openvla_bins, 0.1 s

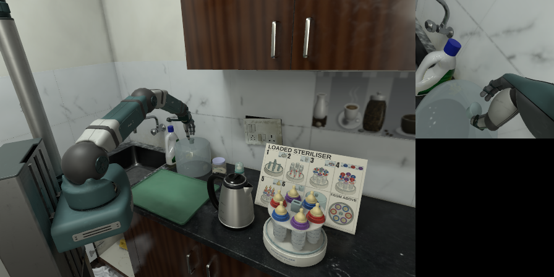R -104 -20 1437, 10 89 45, 26 -46 85, 45, tips 15 17 125, 24 77 125, 7 77 126. Base. Camera 752, -7 -92 -38

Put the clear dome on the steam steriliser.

129 131 129 128 128 128 120 128 128 128 128 128 128 128 128 128 128 128 128
